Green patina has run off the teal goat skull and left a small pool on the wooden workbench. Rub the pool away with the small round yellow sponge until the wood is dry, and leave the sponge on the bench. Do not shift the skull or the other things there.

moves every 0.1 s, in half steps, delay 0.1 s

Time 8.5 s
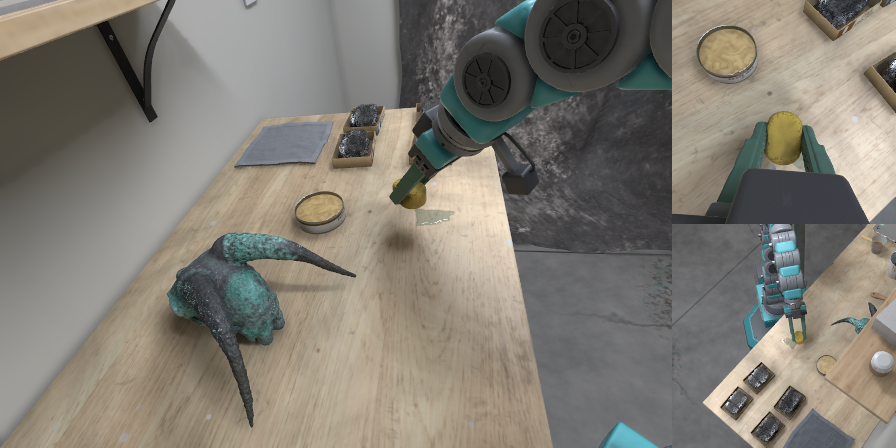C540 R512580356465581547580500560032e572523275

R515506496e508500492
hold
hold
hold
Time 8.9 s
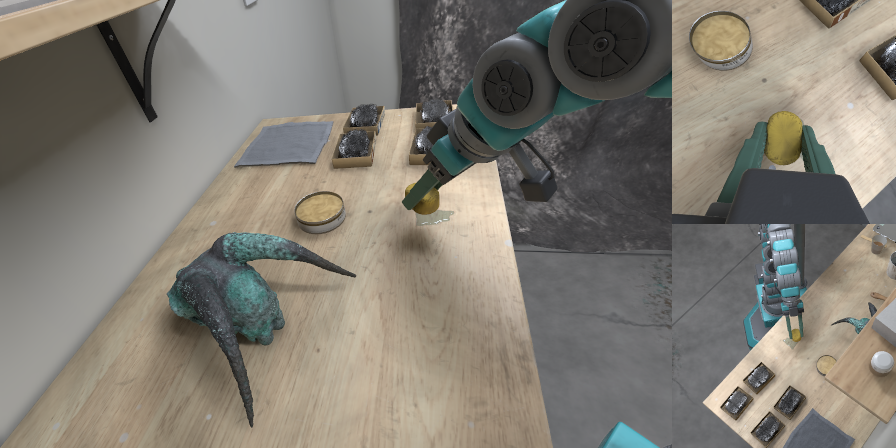C540 R515581354466582546580500560032e575523273

hold
hold
R501500503
hold
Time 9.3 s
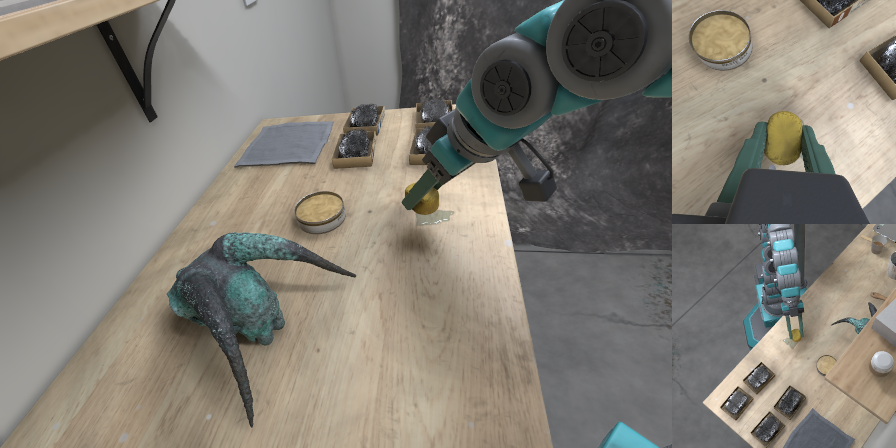C540 R515581354466582546580500560032e574523273

hold
hold
R504514500
R507530499
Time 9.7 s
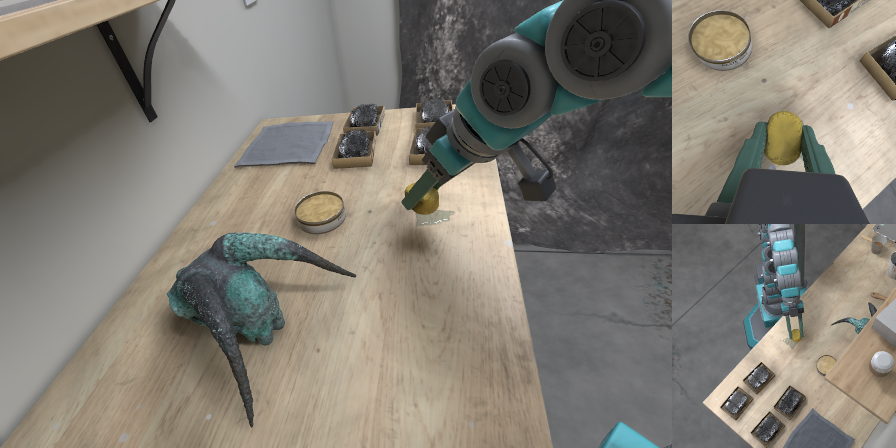C540 R515582355466582546580500560032e574523273

R511538496
R511540496
R511530496
R514520497
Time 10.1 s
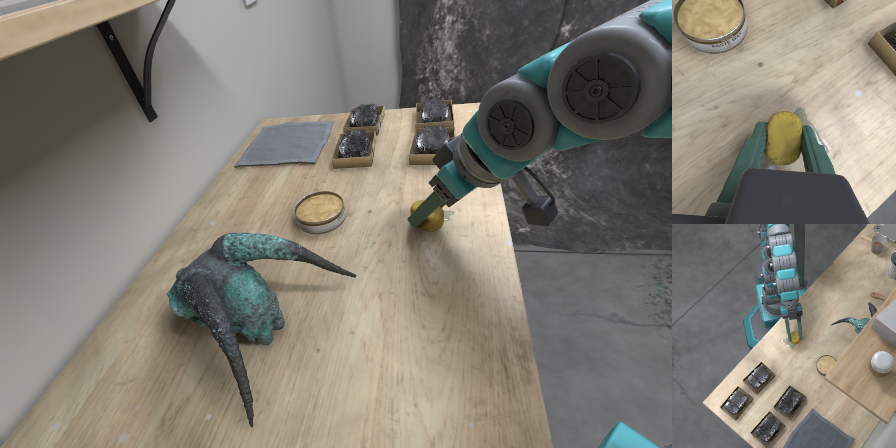C540 R517590354466582546580500560032e576525272

R530512500
R545506507
R543502526
R528500545500500500500
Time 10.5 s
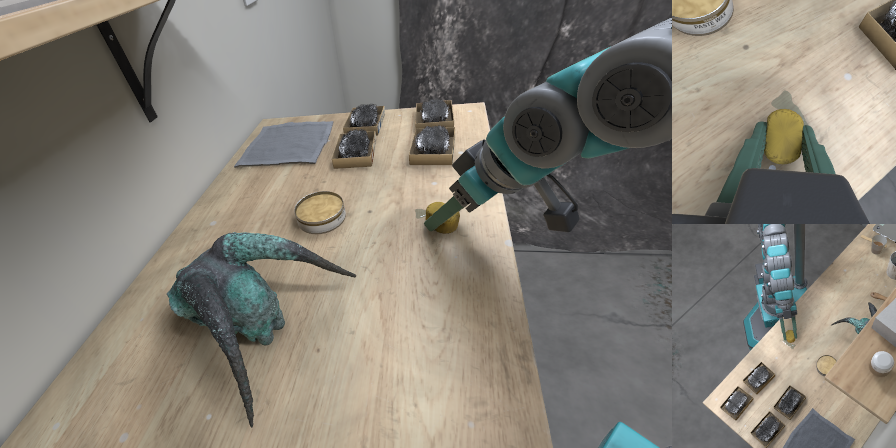C540 R524592354465582546580500560032e580526272

R501500553
R477500547
R457502527
R448502504
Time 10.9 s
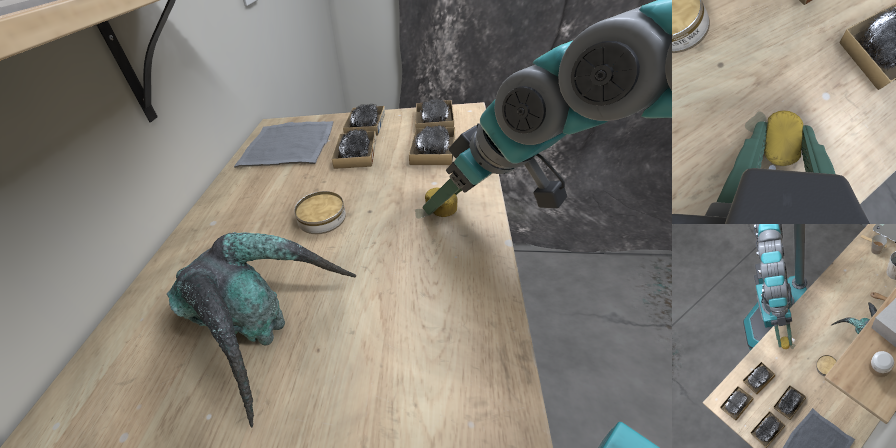C540 R522592364466582546580500560032e580525280

R458500477
R475498458
R501498452
R526500461
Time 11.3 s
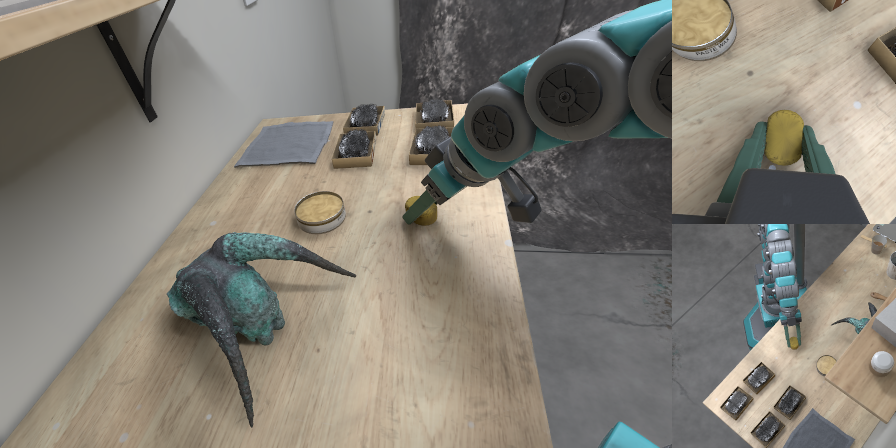C540 R515592358466582547580499560032e574526277

R540502483
R542500508
R532500527
R514500539
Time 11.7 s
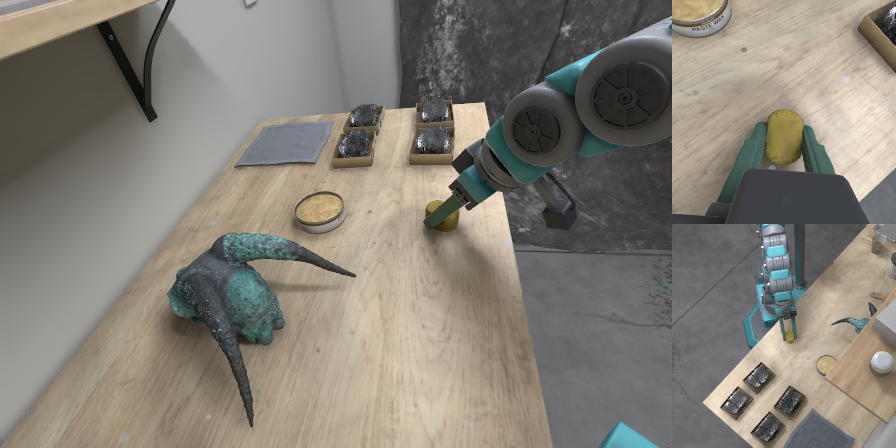C540 R523592355465582546580500560032e581526273

R493500536
R480500526
R474502510
R472502499
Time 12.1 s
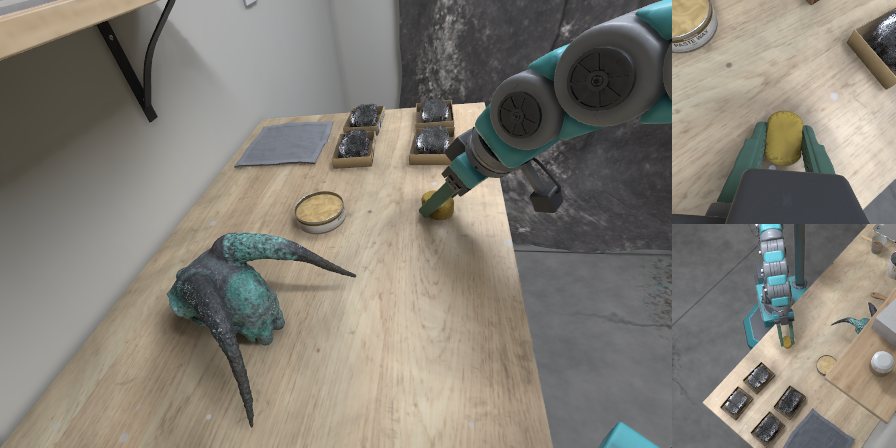C540 R521592362466582546580500560032e579525279

R480500485
R491500476
R504500476
R517502481
